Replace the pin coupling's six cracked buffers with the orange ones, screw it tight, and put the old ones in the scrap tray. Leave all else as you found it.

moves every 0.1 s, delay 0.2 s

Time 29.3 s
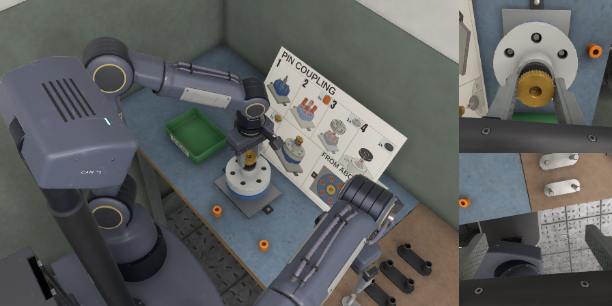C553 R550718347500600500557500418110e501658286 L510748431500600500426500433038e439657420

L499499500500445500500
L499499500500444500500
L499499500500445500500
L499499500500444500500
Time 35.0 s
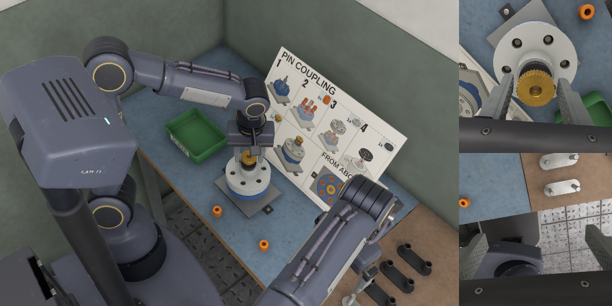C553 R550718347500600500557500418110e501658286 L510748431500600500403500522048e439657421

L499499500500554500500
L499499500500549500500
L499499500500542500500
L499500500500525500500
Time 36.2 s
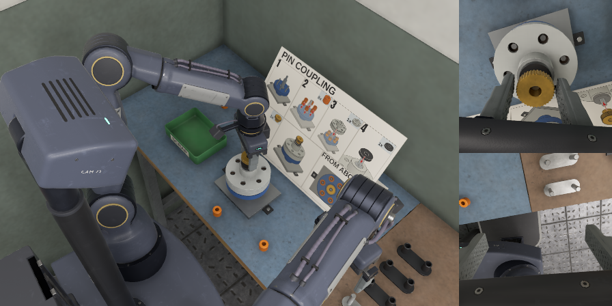C553 R550718347500600500557500418110e501658286 L510748431500600500468500595039e438659425

L499500500501497500500e501498496
L499500500501483500500
L499500500500468500500
L499499500500457500500
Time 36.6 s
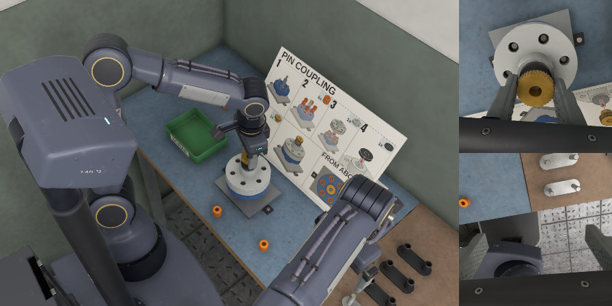C553 R550718347500600500557500418110e501658286 L510748431500600500463500593038e438658424

L499499500500449500500
L499499500500447500500
L499499500500447500500
L499499500500446500500
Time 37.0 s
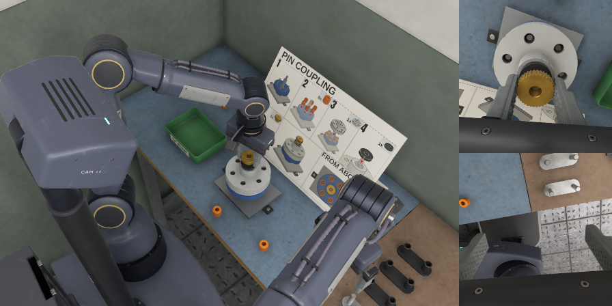C553 R550718347500600500557500418110e501657286 L510748431500600500410500543038e439657422

L499499500500447500500
L499499500500446500500
L499499500500447500500e503498491
L499499500500448500500
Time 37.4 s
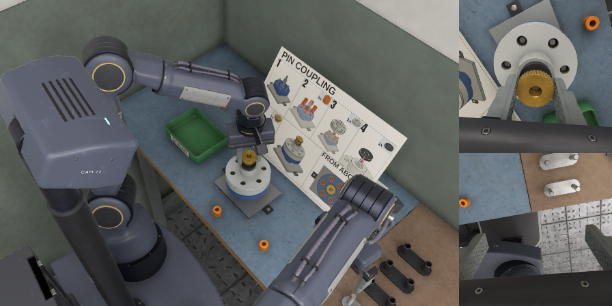C553 R550718347500600500557500418110e501657286 L510748431500600500403500474038e439657420

L499499500500448500500
L499499500500447500500
L499500500500448500500
L499500500500447500500
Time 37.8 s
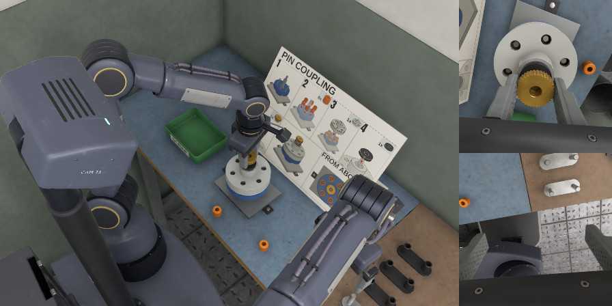C553 R550718347500600500557500418110e501658286 L510748431500600500458500409038e440656416

L499500500500447500500
L499500500500447500500e505498489
L499500500500447500500
L499500500500446500500
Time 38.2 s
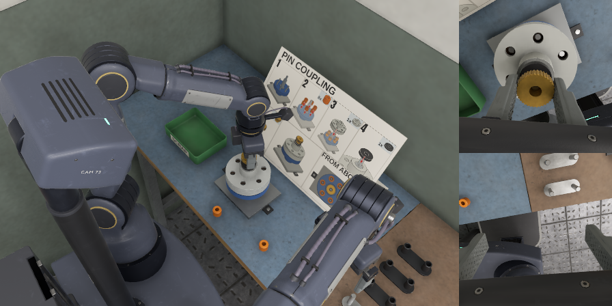C553 R550718347500600500557500418110e501658286 L510748431500600500525500403038e441656414

L499500500500447500500
L499500500500448500500
L499500500500447500500
L499500500500446500500
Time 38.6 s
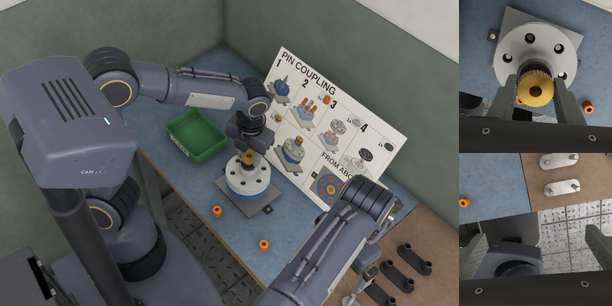C553 R550718347500600500557500418110e501657286 L510748431500600500586500449038e443655410

L499499500500446500500e506499485
L499499500500447500500
L499499500500447500500
L499499500500447500500
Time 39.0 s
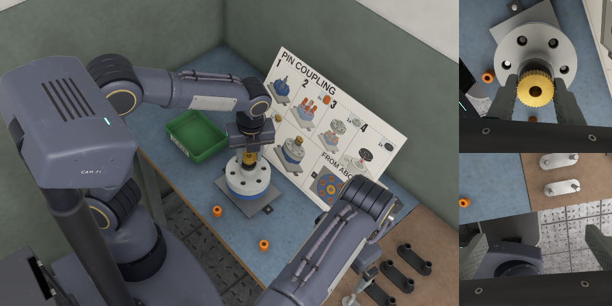C553 R550718347500600500557500418110e501658286 L510748431500600500596500526038e445654404

L499499500500447500500
L499498500500448500500e511502478
L499498500500448500500
L499498500500447500500
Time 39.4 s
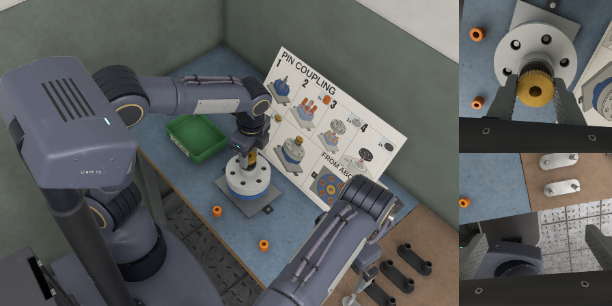C553 R550718347500600500557500418110e501658286 L510748431500600500550500587038e448655398

L499498500500448500500
L499498500500452501500e520510468
L499498500500460501500e528516460
L499498500501476500500
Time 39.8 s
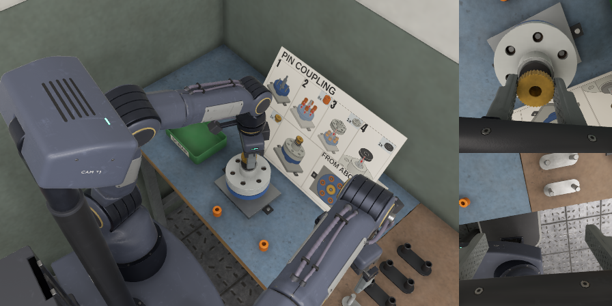C553 R550718347500600500557500418110e501658286 L510747431500600500475501597038e453656387

Le508505488
L498500500
hold
hold
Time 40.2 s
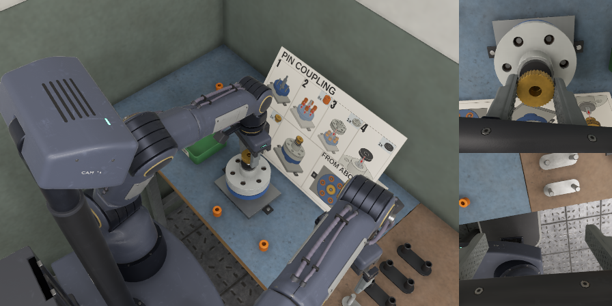C553 R550718347500600500557500418110e501657286 L510747431500600500448500585038e461661376

hold
L498489500e500502495
L496481501500502500500e499502491
L488484503500509500500e491497498
L479493506500518500500
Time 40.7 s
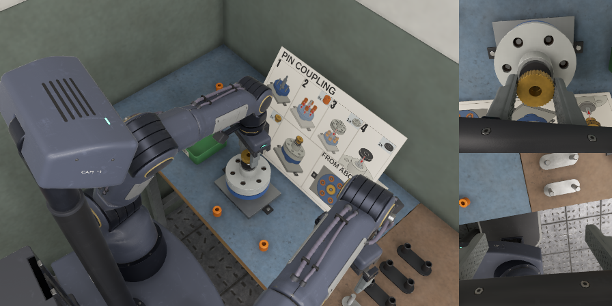C553 R550718347500600500557500418110e501658286 L510746431500600500448500586038e461661375

L470505509500531500500
L465515510500541500500
L465521510500546500500e461485539
L466524510500548500500e461488543
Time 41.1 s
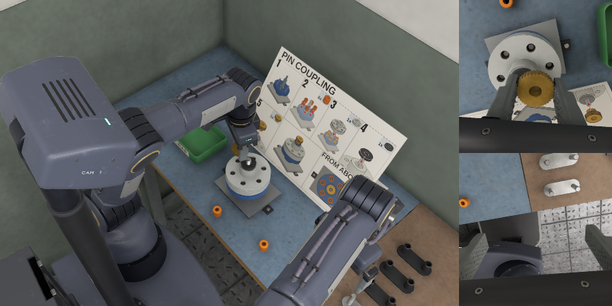C553 R550718347500600500557500418110e501658286 L500744434500600500481500598038e449656381

L467527510500548500500e468494540
L470530508500547501500e476498536
L474532507500547501500e485501533
L478534506500547500500e496502528
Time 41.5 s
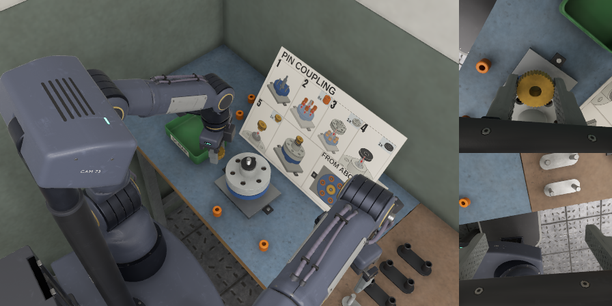C553 R550718347500600500557500418110e501658286 L486755438500600500549500587038e435653399

L482537504500547500500
L487537503500544500500
L492533502500532500500
L495526501500519499500
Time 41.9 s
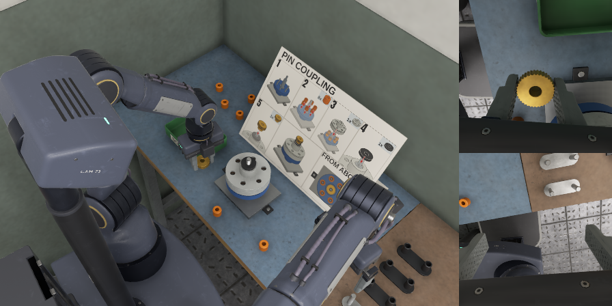C553 R550718347500600500557500418110e501657286 L478769441500600500590500543038e436653407

L498518500500509499500
L499511499500502500500
L499505499
hold
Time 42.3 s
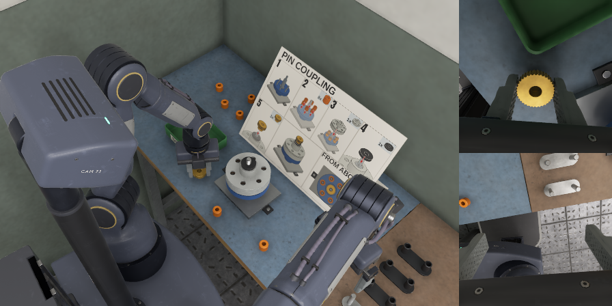C553 R550718347500600500557500418110e501657286 L476781441500600500599500510038e446656414

hold
L499500500500500500518
hold
hold
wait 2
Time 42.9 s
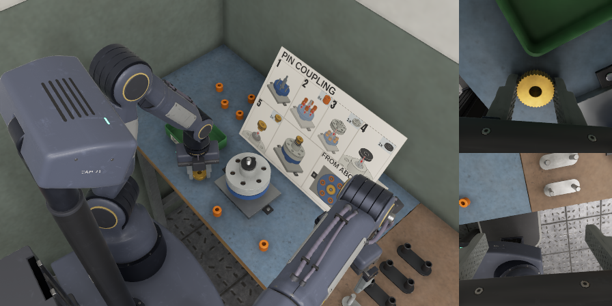C553 R550718347500600500557500418110e501657286 L476782441500600500599500511038e447656414

hold
hold
hold
hold
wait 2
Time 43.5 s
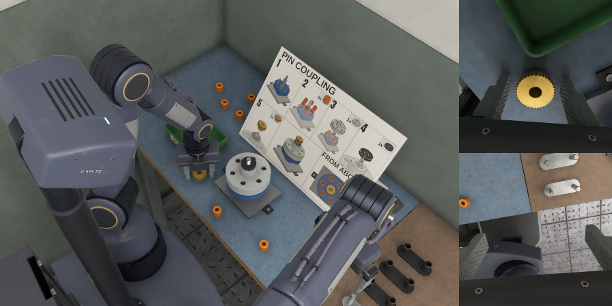C553 R550718347500600500557500418110e501657286 L476782441500600500599500511056e447656414

hold
L499488499
L500476499500501500497
L503466499500505499500
L506462498500510500500
L510461496500514500500
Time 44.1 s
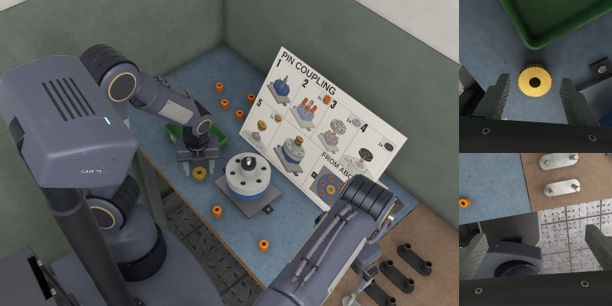C553 R550718347500600500557500418110e501657286 L477776441500600500600500510056e441655412

L514464495500516501500
L519467493500517500500
L523470492500517500500
L525472492500517500500
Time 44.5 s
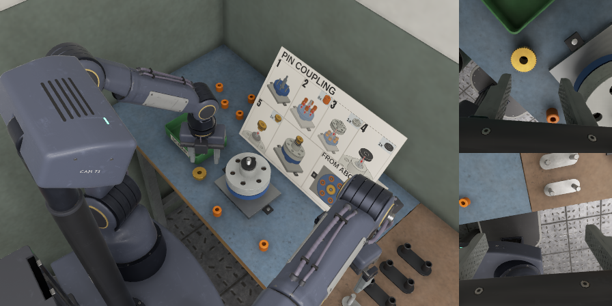C553 R550718347500600500557500418110e501657286 L483758439500600500599500485053e425654412

L527474491500517500500
L527476491500517500500
L529477490500517500500
L530480490500517500500
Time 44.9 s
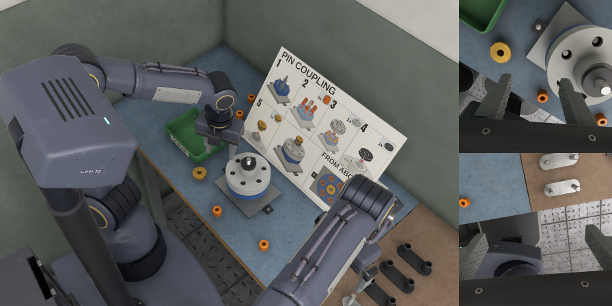C553 R550718347500600500557500418110e501657286 L495746436500600500592500460053e429654410

L530485490500516500500
L525498492500512500500
L518510494500509500500e524502491
L509521497
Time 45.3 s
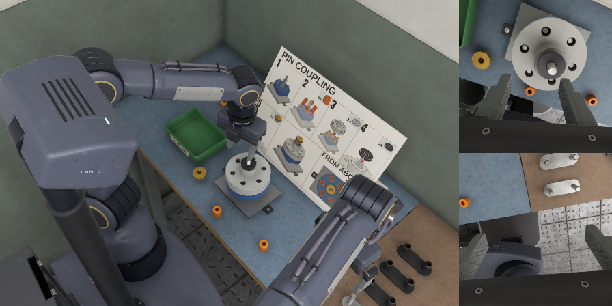C553 R550718347500600500557500418110e501657286 L506740432500600500582500442053e436654408

L502525499500501499500
L499521500
L498515500
L499507500
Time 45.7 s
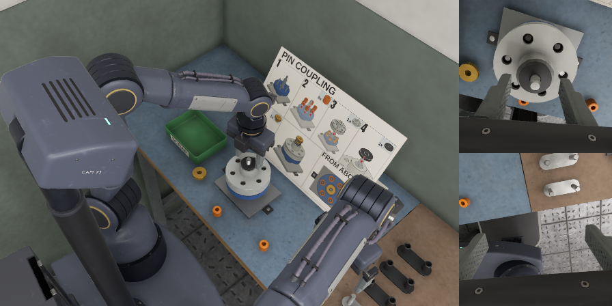C553 R550718347500600500557500418110e501658286 L510750431500600500578500438053e445655405

hold
hold
L499499500500500500473
hold
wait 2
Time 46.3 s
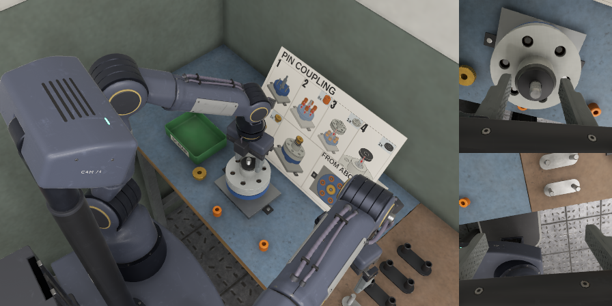C553 R550718347500600500557500418110e501658286 L510752431500600500578500438053e447655405

hold
hold
hold
hold
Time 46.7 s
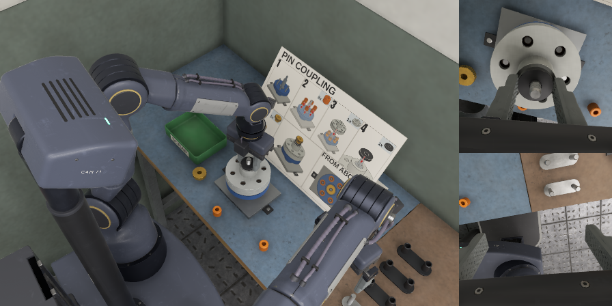C553 R550718347500600500557500418110e501658286 L510752431500600500578500438038e447655405

L499489500
L499478499
L499473498
L499477495500501500500
L498489486500506500500
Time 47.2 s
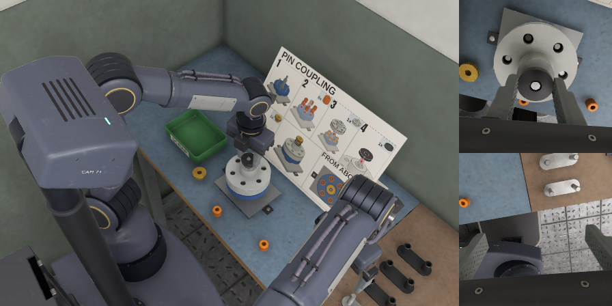C553 R550718347500600500557500418110e501658286 L510745431500600500578500438038e443654405

L498502474500512500500
L498514463500521500500
L498522457499528500500
L497528457499531500500
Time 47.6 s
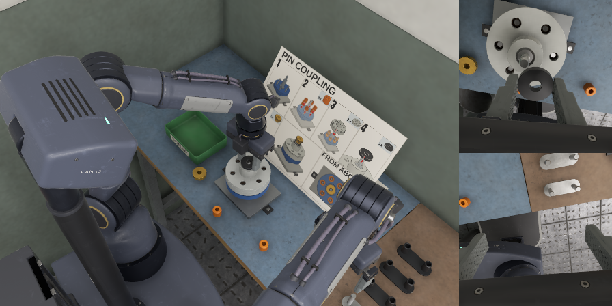C553 R550718347500600500557500418110e501658286 L510744423500600500570500428038e440654405

L497532458500532500500
L497535461500533499500
L498539466499533499500e523504488
L498542474499531500500e530507489
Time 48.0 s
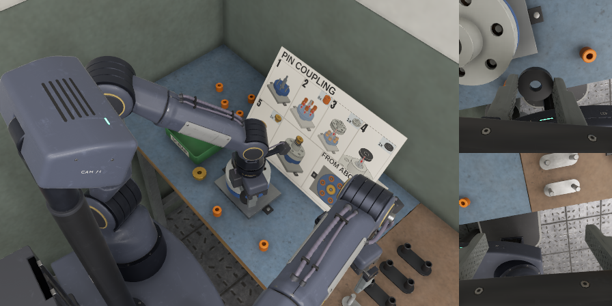C553 R550718347500600500557500418110e501658286 L509759403500600501524500403038e445654401

L498545480500530500500
L498537489500521499500
L498528495500512499500
L499519498500505500500
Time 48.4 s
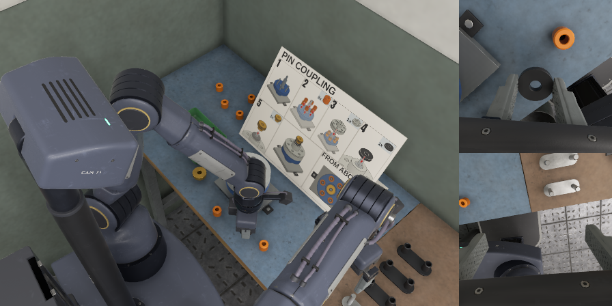C553 R550718347500600500557500418110e501658286 L508777394500600500483500402038e459658398

L499512500
L499505500
hold
hold
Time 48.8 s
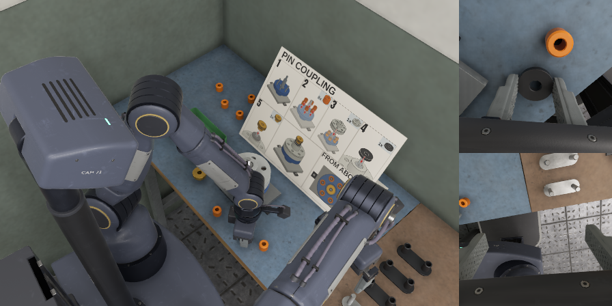C553 R550718347500600500557500418110e501658286 L508783394500600500478500402038e464660397

L499500500500500500516
hold
hold
hold
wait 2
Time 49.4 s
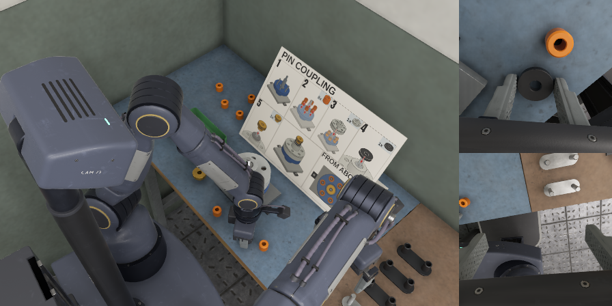C553 R550718347500600500557500418110e501658286 L508783394500600500478500402049e464660397

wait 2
L499489500
L499476501500499500512
L499464504500496499500
L499455508500492500500
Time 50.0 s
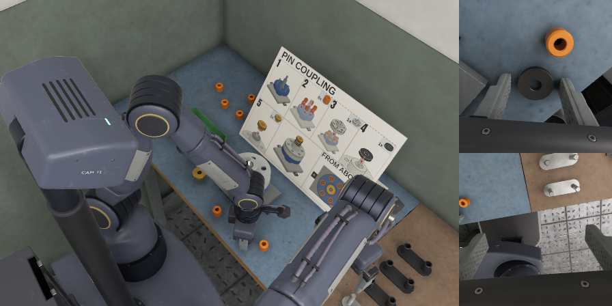C553 R550718347500600500557500418110e501658286 L508782394500600500478500402054e463659397

L499453514500490500500
L500454521500489500500
L500458528500489500500
L500463533500488500500
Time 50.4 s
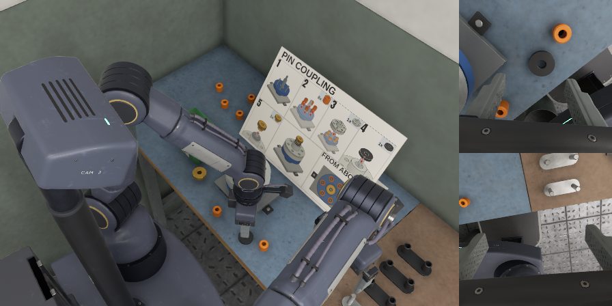C553 R550718347500600500557500418110e501658286 L508764397500600500488500401066e448655401

L500468538500488500500
L500470542500489500500
L500474543500489500500
L500480540500490501500
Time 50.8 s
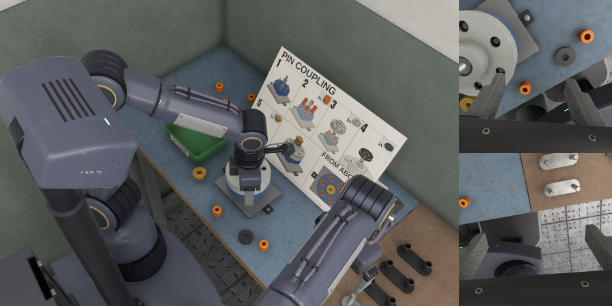C553 R550718347500600500557500418110e501658286 L509748411501600500506500400066e439654407

L500491532501493500500
L500504523501496500500
L500522512e514501498
L500534503e518502496
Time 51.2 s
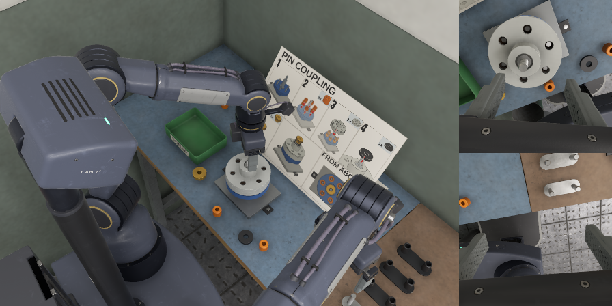C553 R550718347500600500557500418110e501658286 L510740429501600500520500402066e439655411

L499536499
L498531499
L499522500
L499515500
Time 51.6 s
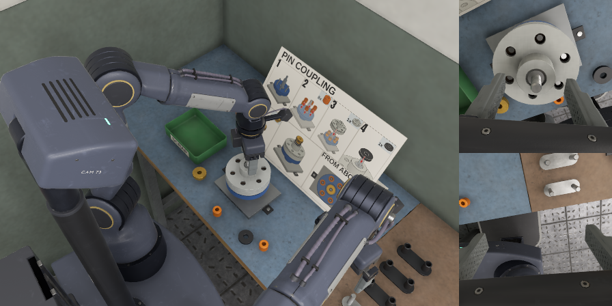C553 R550718347500600500557500418110e501658286 L510752431500600500521500402066e444655410

L499507499
hold
L499499500
L499499500500500500468
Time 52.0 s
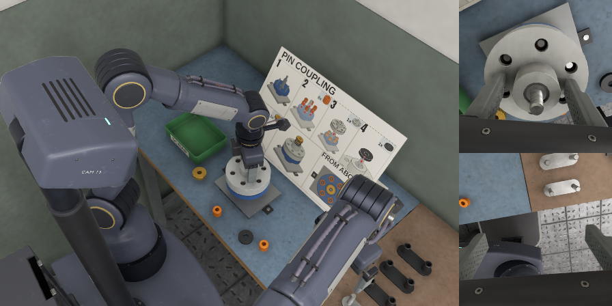C553 R550718347500600500557500418110e501658286 L510759431500600500521500402066e448656410

hold
hold
hold
hold
hold
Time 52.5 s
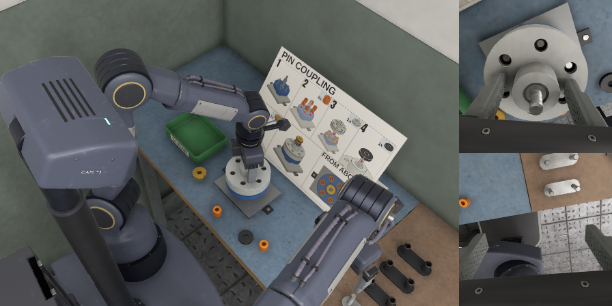C553 R550718347500600500557500418110e501658286 L510759431500600500521500402060e448656410

hold
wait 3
L499491500
L499483500
L499476500
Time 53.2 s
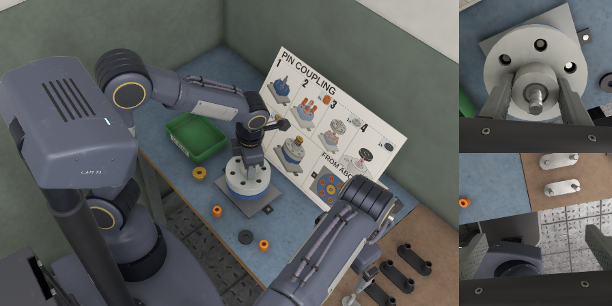C553 R550718347500600500557500418110e501658286 L510759431500600500521500402048e448656410

L499473500
L499462500
L499454500
L500451499
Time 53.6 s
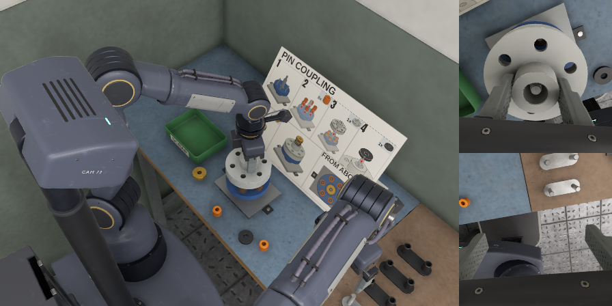C553 R550718347500600500557500418110e501658286 L510749431500600500521500402048e444655410

L503457496
L511470488500502499500
L519486480500505499500
L526503471500507500500
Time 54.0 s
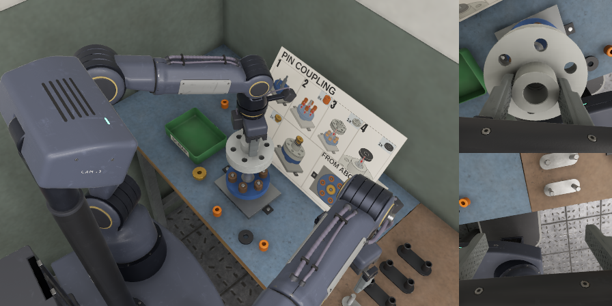C553 R550718347500600500557500418110e501658286 L511731430500600500521500402048e437654411

L530515467500508500500e533503484
L531523466500509500500
L530526467500510500500
L528528470500509500500
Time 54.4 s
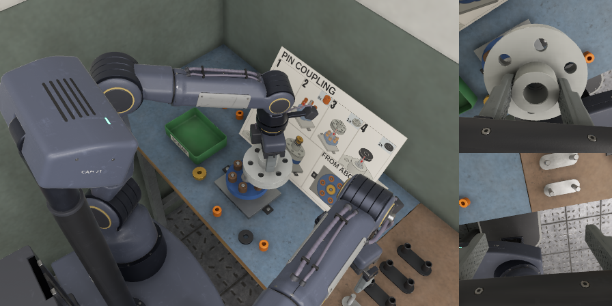C553 R550718347500600500557500418110e501658286 L524736416500600500508500400048e450656404

L527531471500509499500
L524534474500510499500
L522538476500510499500
L517541481500509500500
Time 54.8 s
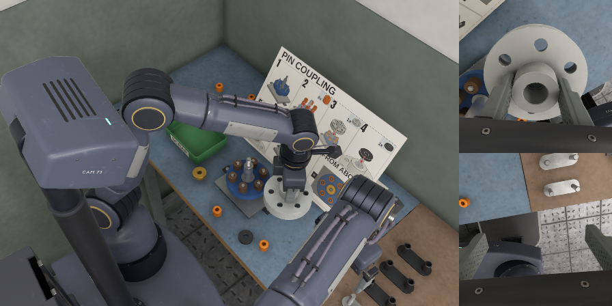C553 R550718347500600500557500418110e501658286 L535748404500600500496500400048e461659400

L512543486500508500500
L507536493500506499500
L502528497e517511496
L499518500500501500500e511507496
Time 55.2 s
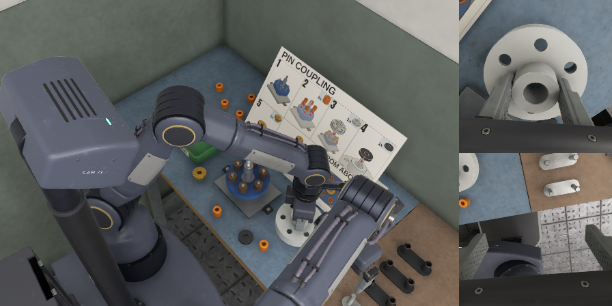C553 R550718347500600500557500418110e501658286 L542769396500600500482500402048e476667396

L499509500
L499502500
hold
hold
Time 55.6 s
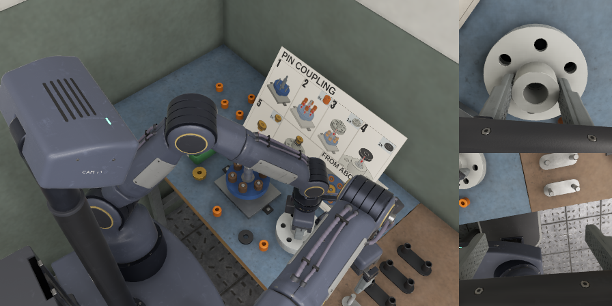C553 R550718347500600500557500418110e501657286 L543775396500600500481500402048e480669395

L499500501500500500518
hold
hold
hold
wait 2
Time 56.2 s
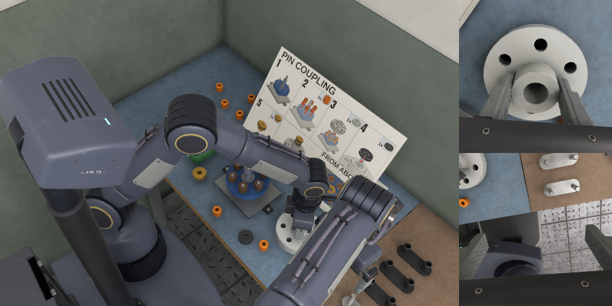C553 R550718347500600500557500418110e501657286 L543775396500600500481500402048e480669395

hold
hold
L498488500
L498476500
L497468502
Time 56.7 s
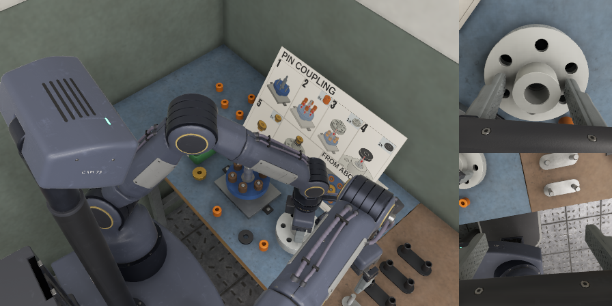C553 R550718347500600500557500418110e501657286 L543775396500600500481500402066e479669395

L495468506500498500468
L488473518500494500500
L480483531500490500500
L474491541500488500500
